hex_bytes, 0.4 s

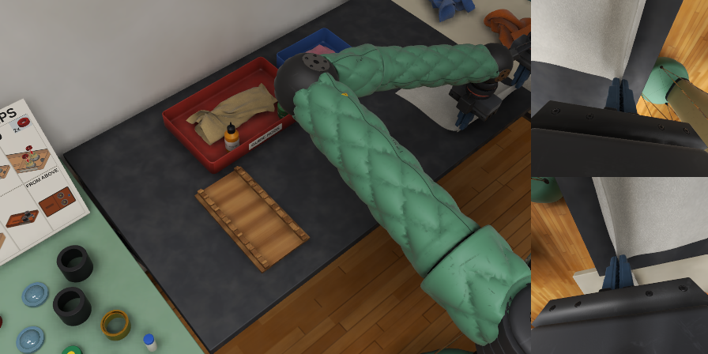R 683 1045 1080, -2 100 3, -63 -3 78, 3. L 501 1045 932, -2 100 3, 63 4 -78, 3. Base. Camera 1091, 0 81 59, 100 0 0

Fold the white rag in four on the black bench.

7F690D7018C9803801F4480E6FE70672A7FE801F34800800800
